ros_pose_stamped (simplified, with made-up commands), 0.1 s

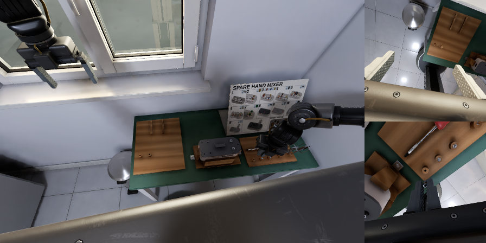R 317 -432 113, 0 0 -100, -53 -85 0, 8. L 531 252 481, 0 0 -100, 0 -100 0, 110. Base. Camera 119 -13 800, 54 -10 -84, -18 -98 0
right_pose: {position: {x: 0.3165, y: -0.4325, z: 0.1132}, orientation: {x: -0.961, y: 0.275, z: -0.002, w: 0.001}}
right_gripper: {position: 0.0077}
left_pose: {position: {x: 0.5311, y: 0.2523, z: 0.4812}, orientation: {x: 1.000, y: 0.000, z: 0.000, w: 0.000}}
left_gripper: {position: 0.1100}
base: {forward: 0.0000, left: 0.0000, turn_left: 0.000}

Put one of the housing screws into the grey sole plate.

right_pose: {position: {x: 0.3194, y: -0.4290, z: 0.1641}, orientation: {x: -0.975, y: 0.224, z: -0.002, w: 0.001}}
right_gripper: {position: 0.0000}
left_pose: {position: {x: 0.5313, y: 0.2523, z: 0.4814}, orientation: {x: 1.000, y: 0.000, z: 0.000, w: 0.000}}
